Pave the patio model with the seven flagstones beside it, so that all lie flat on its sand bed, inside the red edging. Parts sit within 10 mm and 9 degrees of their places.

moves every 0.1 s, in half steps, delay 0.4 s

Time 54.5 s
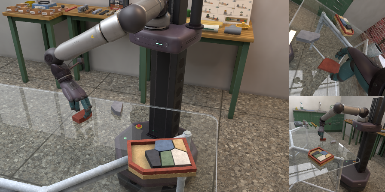C530 R441655475501600500575500433060t515509624i524584625m507585625r490540566l478539560e494562484

R501506502t500505500i500495500m500495500
R501514502
R501518502t500505500i500495500m500495500
R501518502t500504500i500495500m500495500
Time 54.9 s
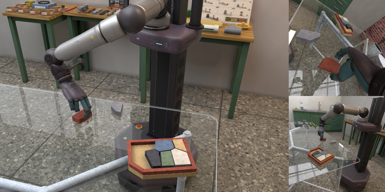C530 R441655475500600500574500433060t515509624i524584625m507585625r490540566l478539560e494562484

Rt500504500i500495500m500495500
Rt500504500i500495500m500495500
Rt500499500i500499500m500495500
Rt500499500m500499500
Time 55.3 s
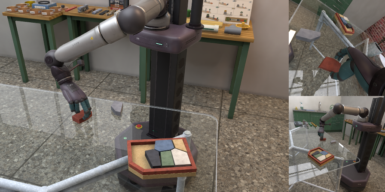C530 R441657475501600500574500433049t515514624i524578625m507579626r490540566l478539560e494563484

Rt501507499i500497500m499498499r500500499l501500499
Rt501515498i499494499m499495498r500500497l501500497
Rt501519497i499492499m500493498
Rm500493498r500500497l501500497
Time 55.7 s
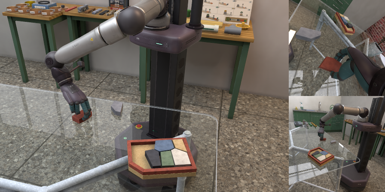C530 R441658475501600500574500433044t515515624i524575625m507574626r490540566l478539560e493564484

R504492498498502501500t501518497i499491498m500491498r500500497l501501497
R508482494500504500500r500500497
R522466481500510500500r500500497l500500498
R538452468500516500500m500492498r500500497l500500498e554464489
